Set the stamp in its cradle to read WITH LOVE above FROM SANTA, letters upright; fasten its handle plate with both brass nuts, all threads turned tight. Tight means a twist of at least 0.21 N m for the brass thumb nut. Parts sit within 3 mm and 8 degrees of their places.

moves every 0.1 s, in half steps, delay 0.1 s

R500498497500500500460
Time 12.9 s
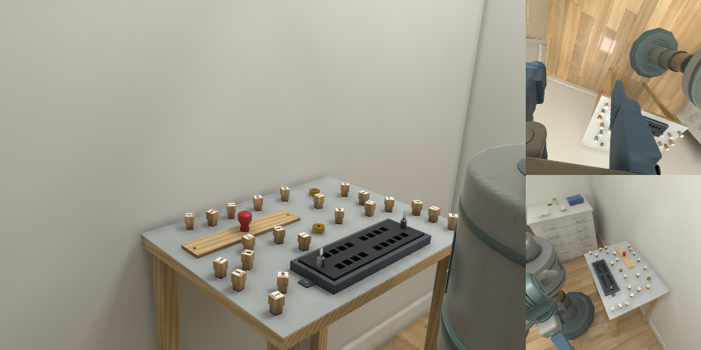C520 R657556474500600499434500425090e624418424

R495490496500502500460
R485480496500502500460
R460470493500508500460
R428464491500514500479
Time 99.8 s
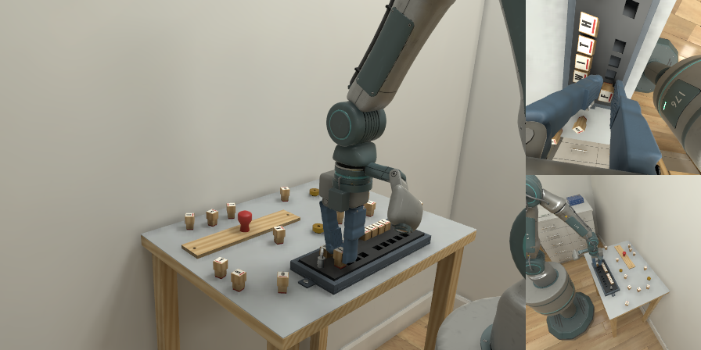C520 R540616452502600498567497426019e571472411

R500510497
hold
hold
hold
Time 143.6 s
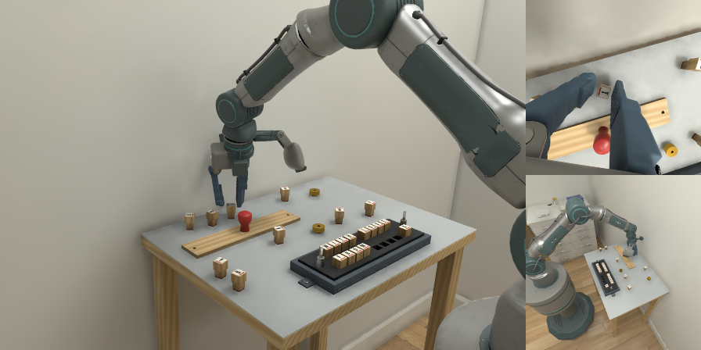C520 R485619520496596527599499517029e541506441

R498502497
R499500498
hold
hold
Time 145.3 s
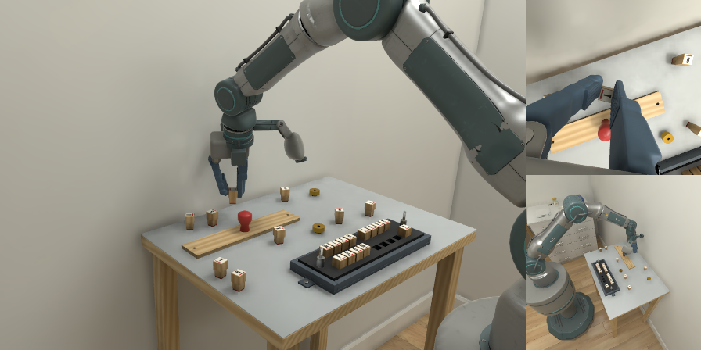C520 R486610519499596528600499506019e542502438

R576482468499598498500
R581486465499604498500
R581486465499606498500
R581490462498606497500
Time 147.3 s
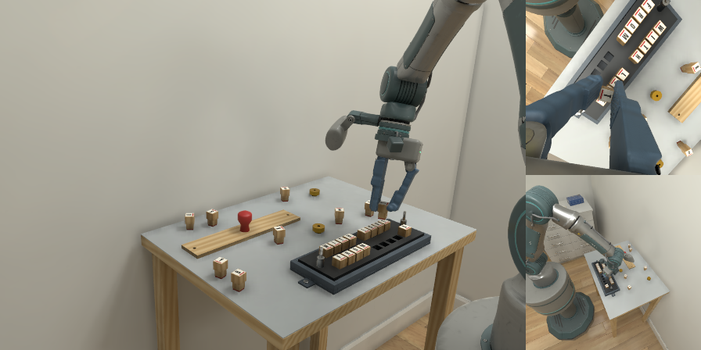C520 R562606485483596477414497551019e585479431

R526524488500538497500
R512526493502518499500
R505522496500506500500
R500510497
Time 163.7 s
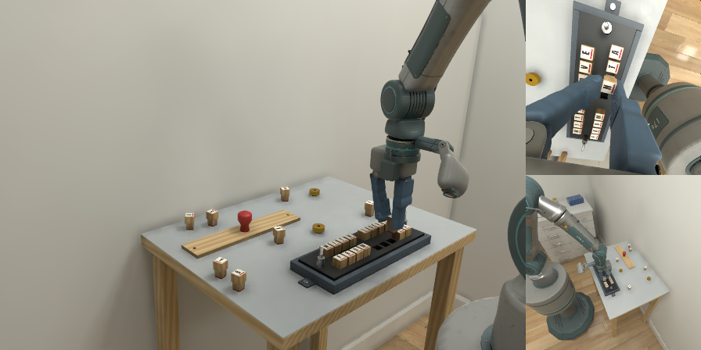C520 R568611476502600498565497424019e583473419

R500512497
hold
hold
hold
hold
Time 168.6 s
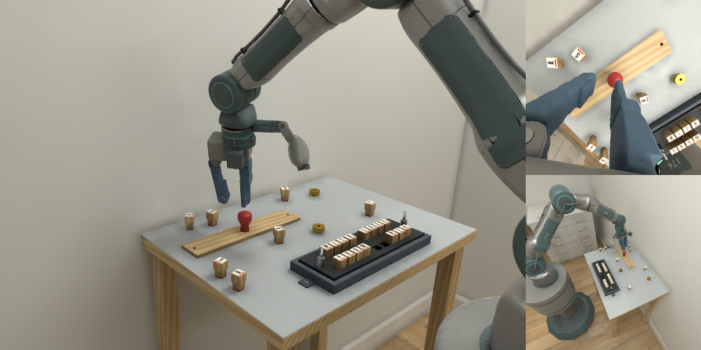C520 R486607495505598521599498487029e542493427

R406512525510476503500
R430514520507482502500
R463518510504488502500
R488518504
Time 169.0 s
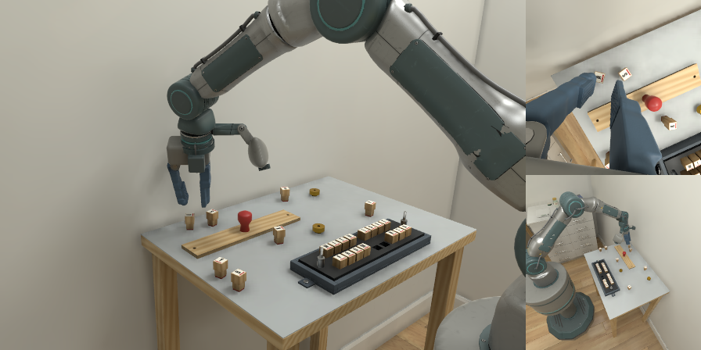C520 R466609500501596527600498504029e532503429

R500510500
R503504500
hold
hold
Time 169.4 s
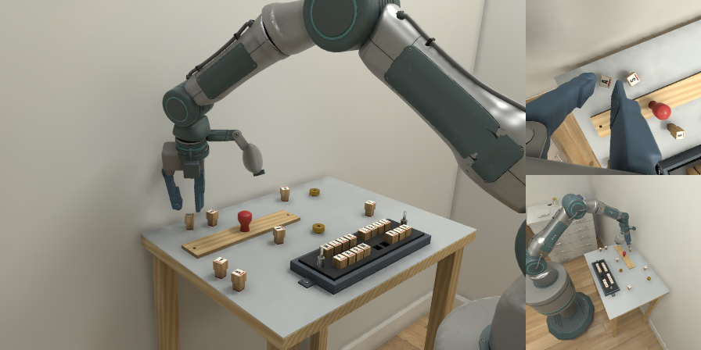C520 R464612500500596528600498507029e530505430

R502498499
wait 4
R503498500
hold
hold
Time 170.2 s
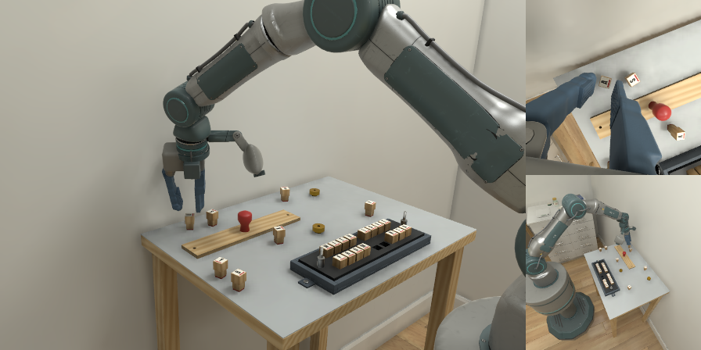C520 R464613501500596528600499507029e530506430

hold
R502508499
R502522499501498502500
R500536500
R499538498
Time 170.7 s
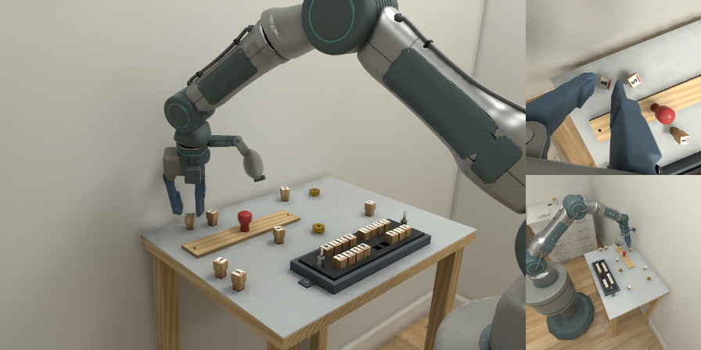C520 R464616501499596528600499507029e530507431

R497530500
R497516500500500500500
R499504498
R500500497
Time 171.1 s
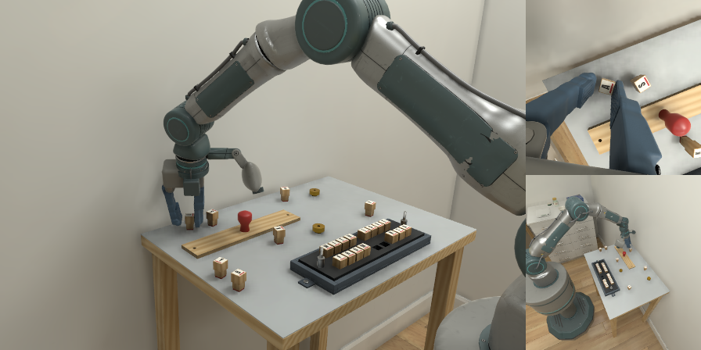C520 R463622501499596528600499508029e528510432

R502498499500500500471
hold
R502498499
hold
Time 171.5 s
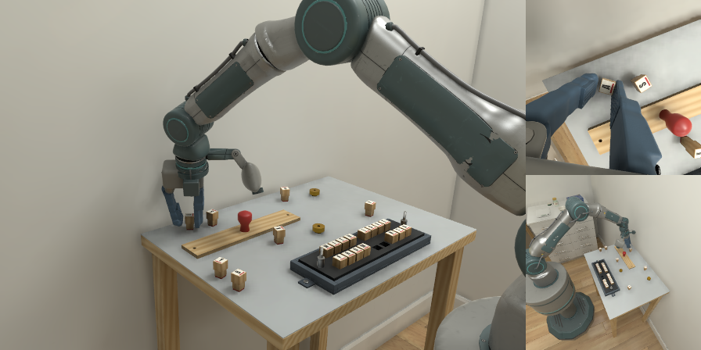C520 R463622501499596528600499508019e528510432

hold
hold
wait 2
R502484499
R502468499
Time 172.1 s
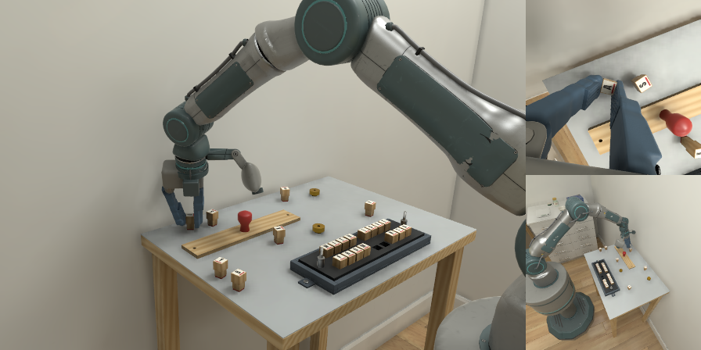C520 R463622501499596528600499508019e528510432

R503448498
R512440496500502500500
R540448487500510500500
R571462482500518500500
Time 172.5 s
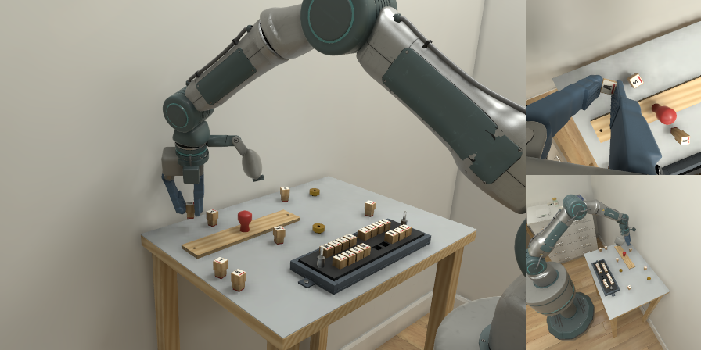C520 R464613500499596528600499507019e530506430

R600474473499526498500
R618480467499532498500
R625486464499534498500
R628488465500534497500
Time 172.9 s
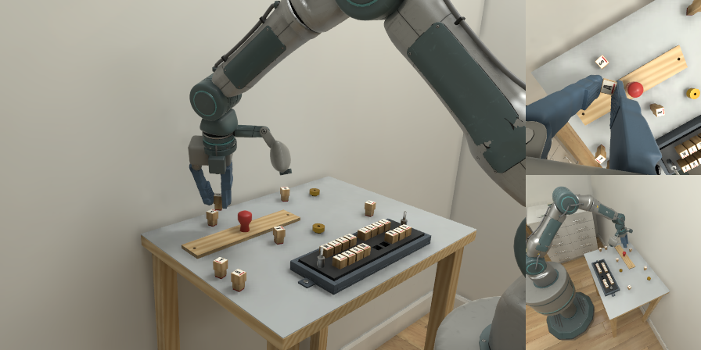C520 R482608495503596528599499490019e541493425

R627492466499534496500
R627494466498534497500
R627494466498532497500
R628496465499534498500
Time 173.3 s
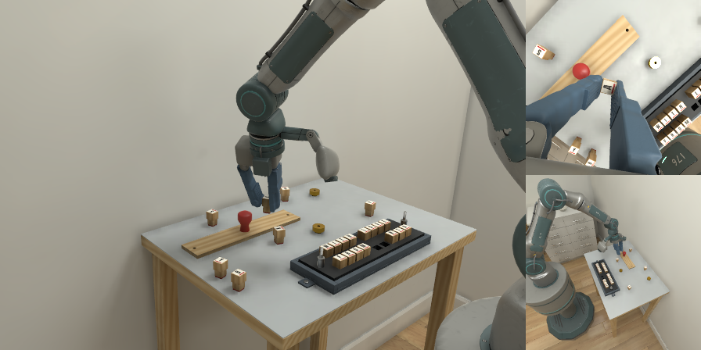C520 R509606488510596526594499466019e553482420

R627498463499534498500
R627500463499534498500
R625502464498534497500
R624504466499532496500
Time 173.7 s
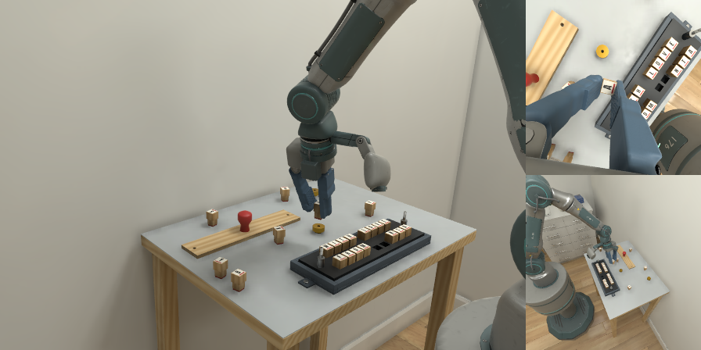C520 R535606481516596522584499445019e566475415

R612508467499530496500
R596512471499526498500
R570520480499518498500
R545526487499512498500
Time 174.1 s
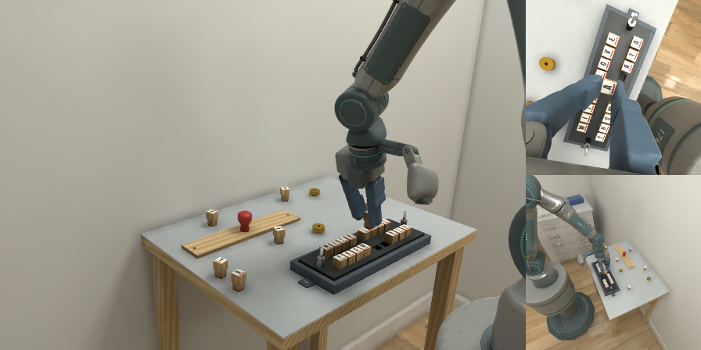C520 R558608474521596518570498429019e575472412

R520526493500506497500
R508520497
R502510499
R500502497
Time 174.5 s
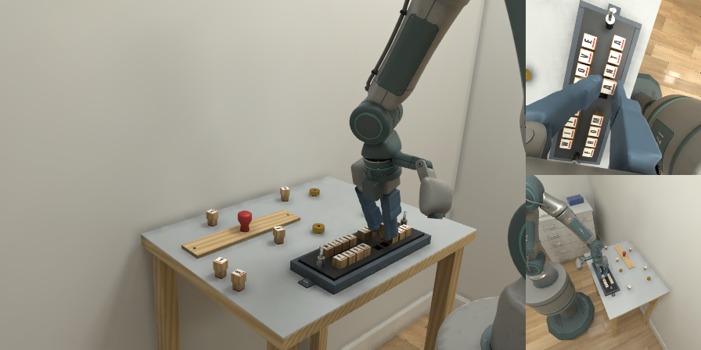C520 R564613473523596516566497425019e575473415

R500500497
hold
hold
hold
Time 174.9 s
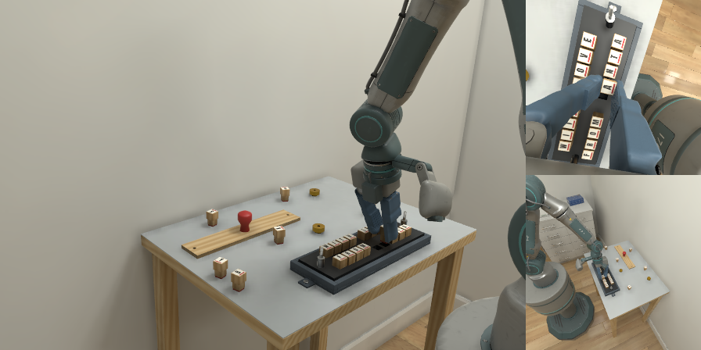C520 R564614473523596516566497425019e574473416

hold
hold
hold
hold
R499498498
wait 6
R500500497
R500502497
R502504499
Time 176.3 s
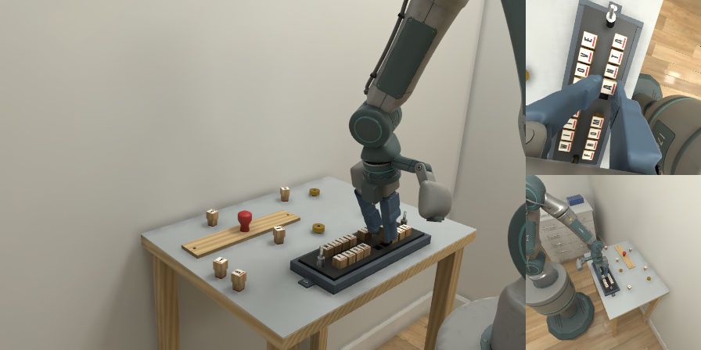C520 R564615473523596516566497425019e574473416

R502504499
R502504499
R499506498
R499510498
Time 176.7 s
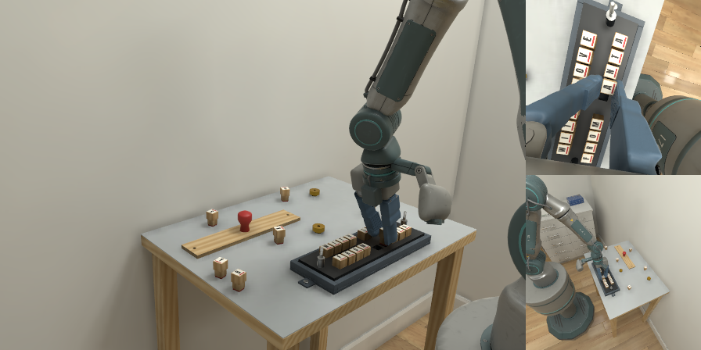C520 R564616473523596516566497425019e574474417

R499510498
hold
hold
hold
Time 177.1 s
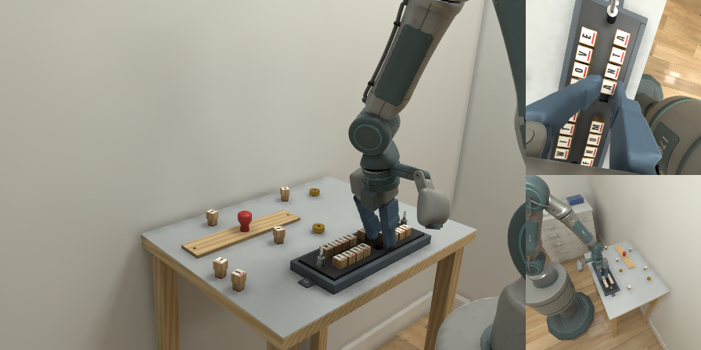C520 R564618473523596516566497425019e573475419

hold
R500498497500500500510
R500498497500500500505
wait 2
R502498499
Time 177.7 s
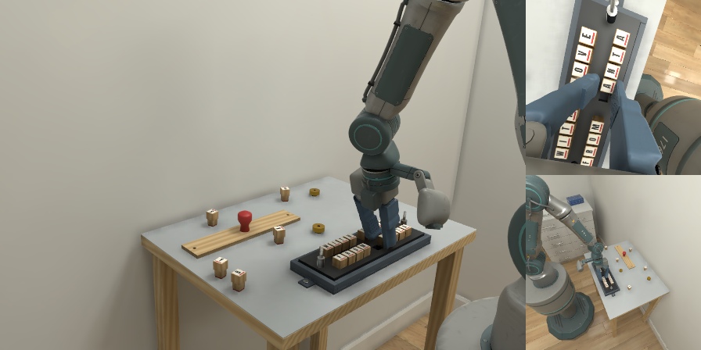C520 R564618473523596516566497425024e573475419

R503496498
R502492496
R502480496
R499470498500500500505
R493458500501504502500
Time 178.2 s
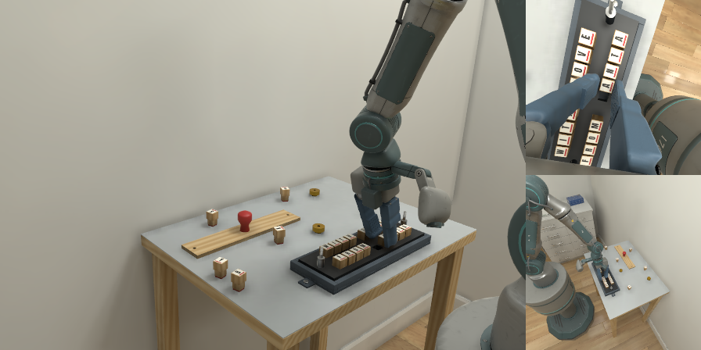C520 R564616473523596516566496425024e574474417

R480454503500508503500
R450460513498522504500
R419474525496534505500
R395486533496544508500
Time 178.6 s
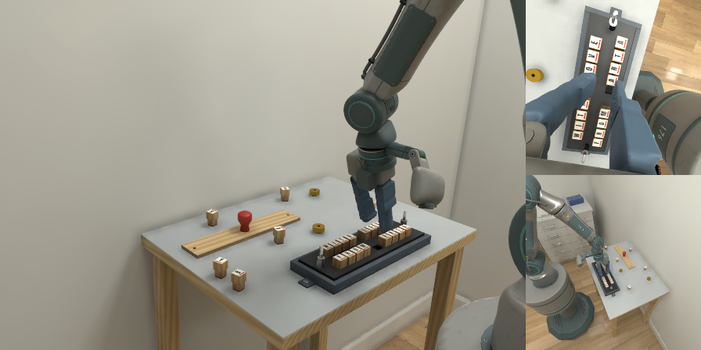C520 R559608474523596514560498420029e575472413

R385490536496548511500
R379492535497550512500
R379494535498550511500
R380496537500550513500
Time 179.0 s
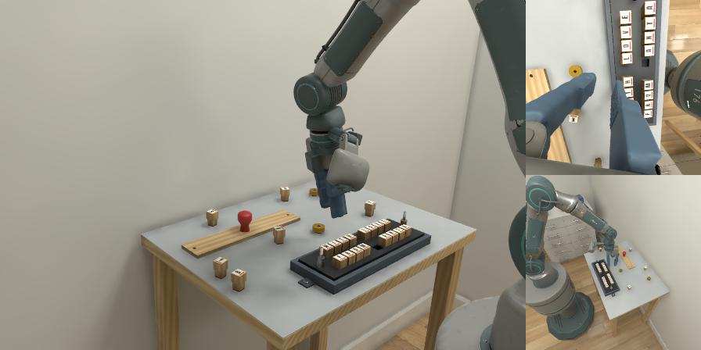C520 R536606482520598504530497405029e564479422

R379498538501550512500
R379500538502550513500
R380502539504550512500
R380504539504550512500
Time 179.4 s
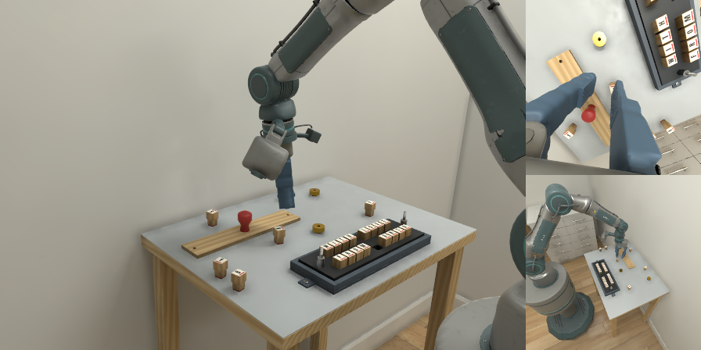C520 R510606489513599498494498400029e552489430

R380508539506550511500
R387510539507548512500
R399512535506544511500
R419516528506534508500
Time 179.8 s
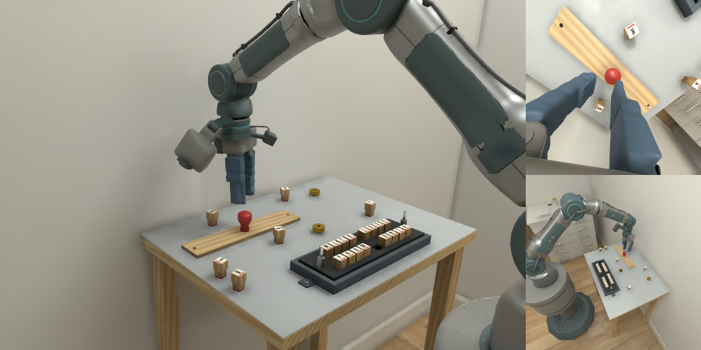C520 R485608498506600497459500409029e541502437

R439522522506526505500
R467522512
R489520506502504503500
R501510502
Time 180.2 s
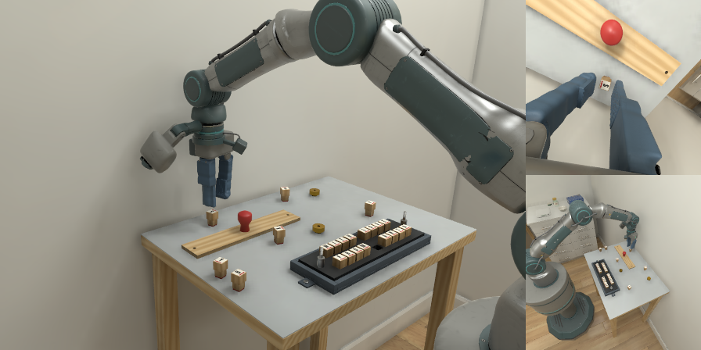C520 R472612502502600499442501418029e533512440

hold
R503500498
hold
R502498499
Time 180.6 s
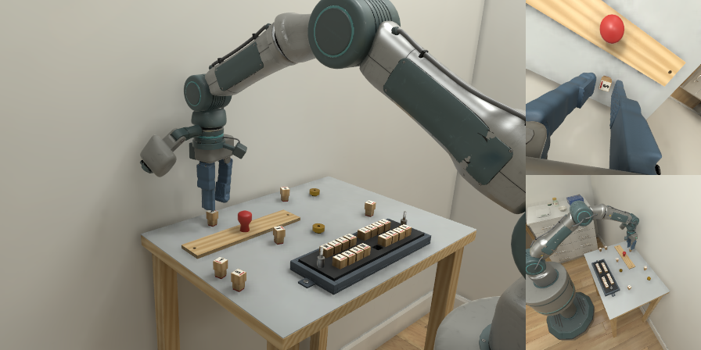C520 R472614503501600500442501418029e533512440

hold
hold
hold
R502510499
R500522500500502500500
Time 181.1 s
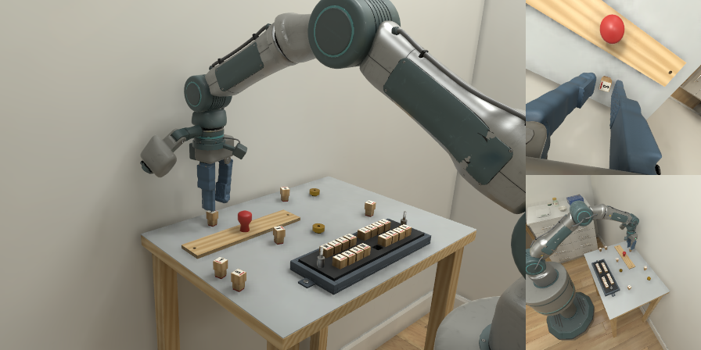C520 R472614503501600500442501418029e533512440

R500530500
R503528500
R504520499
R504512502
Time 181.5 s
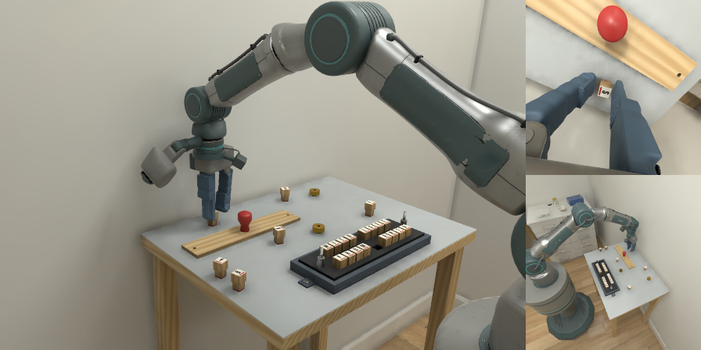C520 R472620503501600500442501419029e532515442

hold
R503500500
hold
R502498499501500502471
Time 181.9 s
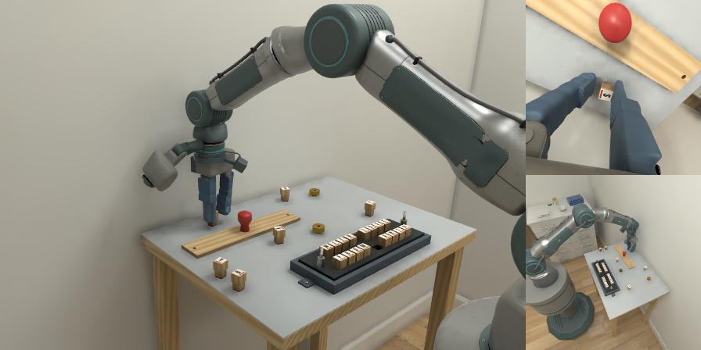C520 R472622504501600500442501419029e532516442

hold
hold
hold
hold
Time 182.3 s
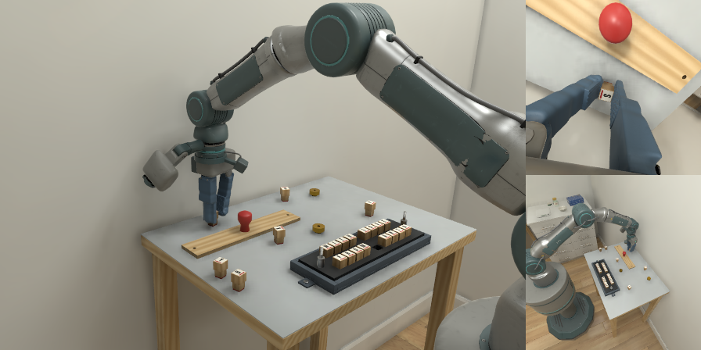C520 R472622504501600500442500419019e532516442

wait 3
R500482497
R500466497
R503448498
R511442494500504500500
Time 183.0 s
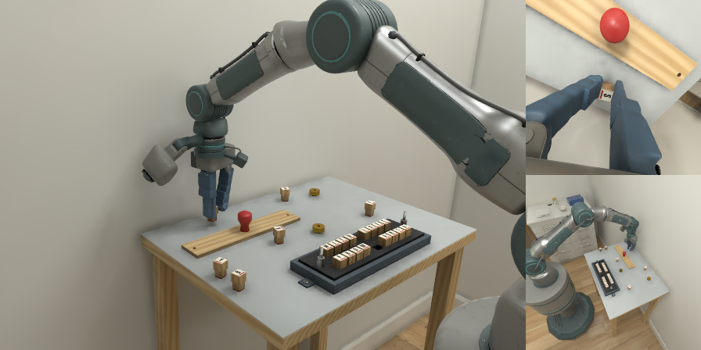C520 R472618503501600500442501419019e533514441

R536446485499520498500
R565456474499540498500
R593468464498556501500
R611476458498568501500
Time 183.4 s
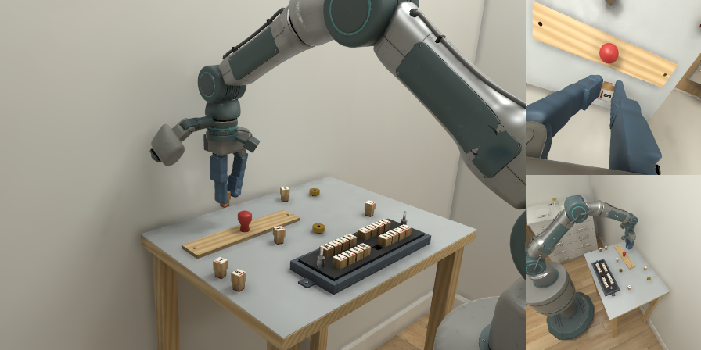C520 R481608500501600500427500432019e539504438

R620484453500572500500
R621488455499574498500
R620492453499574498500
R620494453500574500500
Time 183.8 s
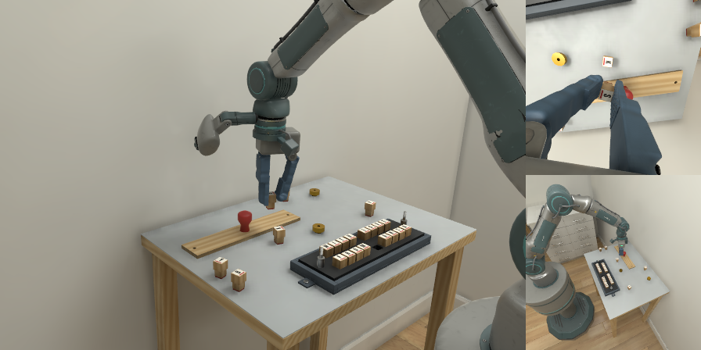C520 R506605491499600500402499478019e553488430

R621498452500572500500
R623500454499572498500
R619502456499572498500
R617506456499572498500
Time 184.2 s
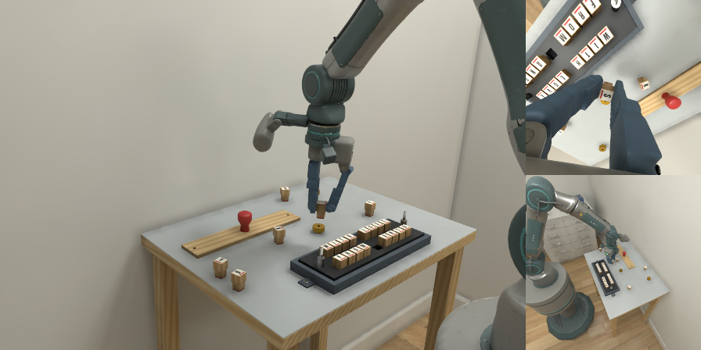C520 R531605481498600500405498531019e568478421

R606510459500566497500
R591514465500556497500
R565522474500540497500
R541528485500524500500
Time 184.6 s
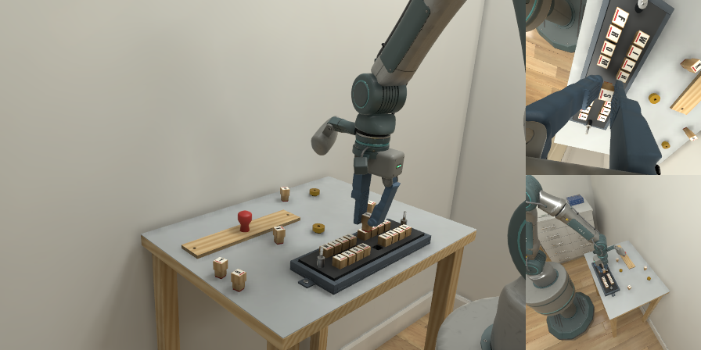C520 R552608473498600502428498569019e578472415

R520528493500510500500
R506522498
R500512497
hold
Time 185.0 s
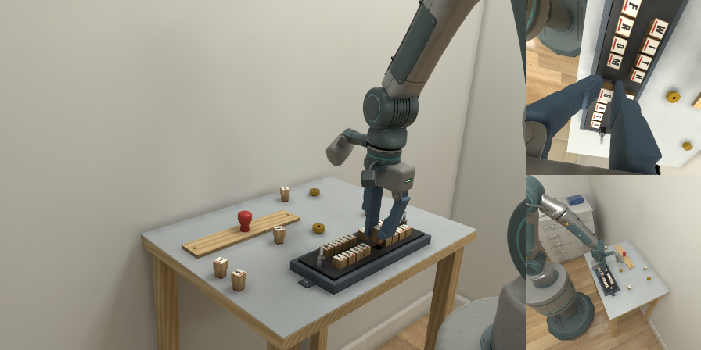C520 R556613472498600502433498575019e579473417

R500498497
hold
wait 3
R502502499
R502504499
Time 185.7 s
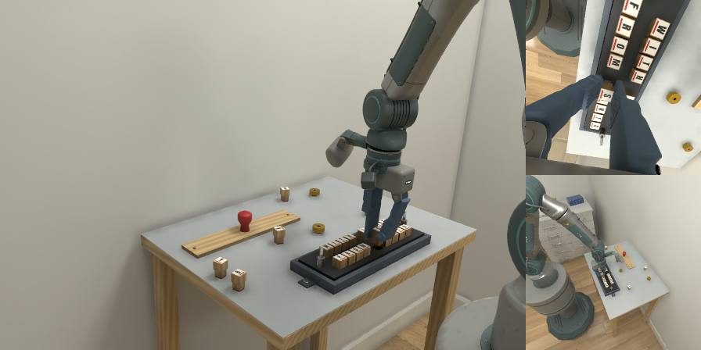C520 R556614472498600502433498574019e579473418

R502506499
R500504497
R500504497
R500506497
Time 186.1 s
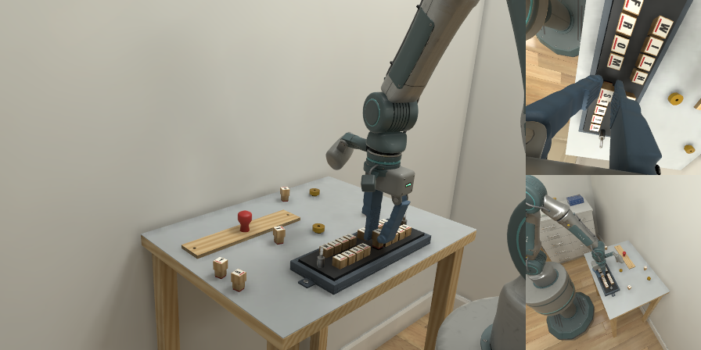C520 R556615472498600502433498574019e578474419

R500510497
R500510497
hold
hold
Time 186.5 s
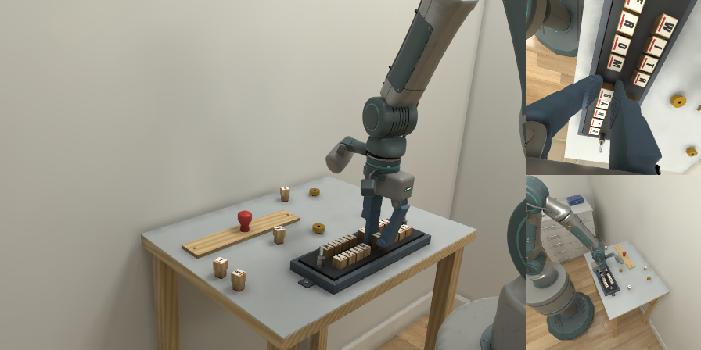C520 R556617472498600502433498574019e577475421

hold
R499502498
R499508498
hold
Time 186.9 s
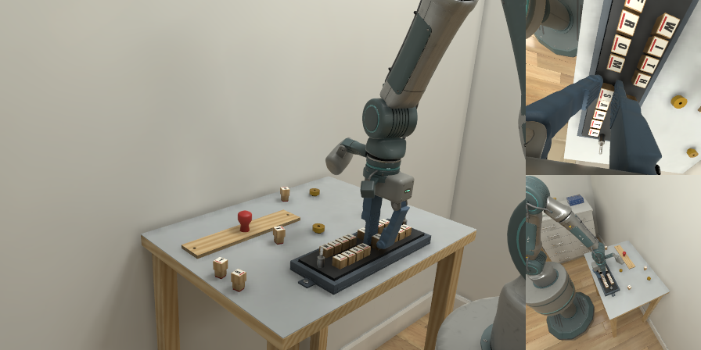C520 R556618472498600502433498574019e577475421

R502500499502500499510
R502498499502500499505
hold
hold
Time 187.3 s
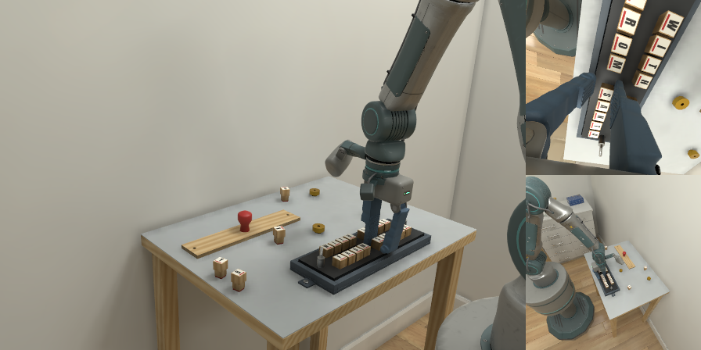C520 R556619472499600502433498574028e577476422

hold
R499496498
R499492498
R499480498
R499468498500500500520
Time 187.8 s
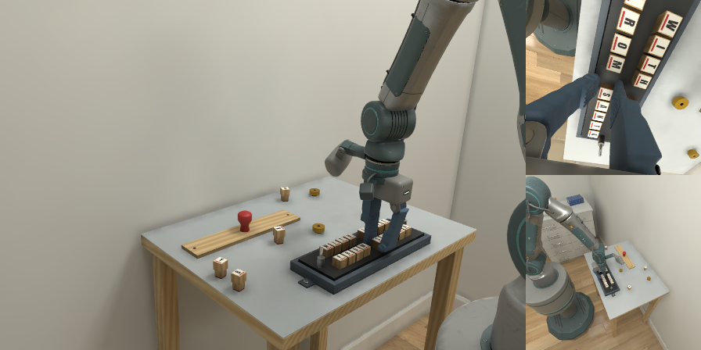C520 R556619472499600502433498574024e577475422

R488456501500494500500
R474452505500482500500
R442456516500462500500
R411466524499442498500
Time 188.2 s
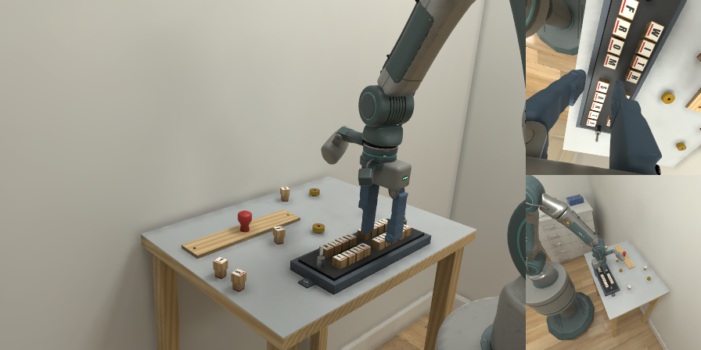C520 R553611473499600502429498571044e578473416

R388476531499428498500
R382482533498422501500
R382486533498422501500
R381490534500422500500
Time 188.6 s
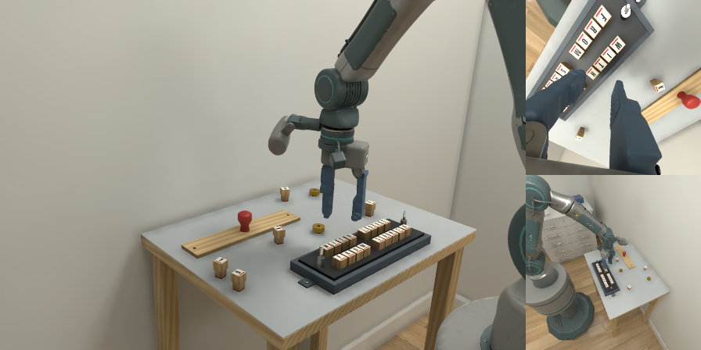C520 R532606479500600500404500529044e569476420

R381496534500420500500
R381498534500422503500
R388502531500426503500
R399504528501432502500
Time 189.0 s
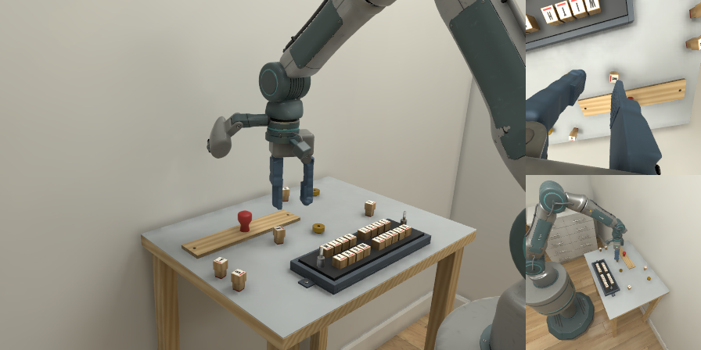C520 R507605487501600500404501473044e556485427

R418510524501444502500
R437514519501460502500
R466516511501478502500
R487516502
